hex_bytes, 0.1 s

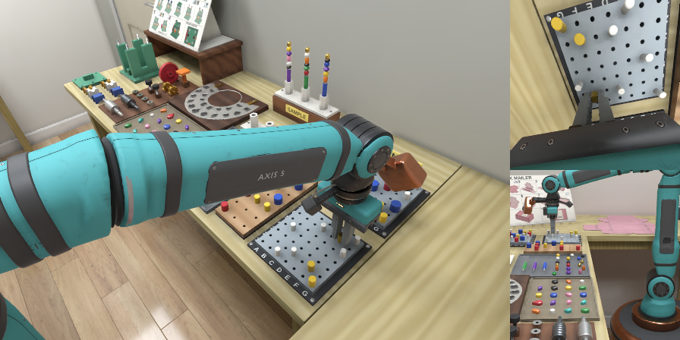R 145 540 422, 0 100 0, -66 0 75, 12. Camera 565, -4 65 76, 100 6 0

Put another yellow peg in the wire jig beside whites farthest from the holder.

8007FE81C800800800FED
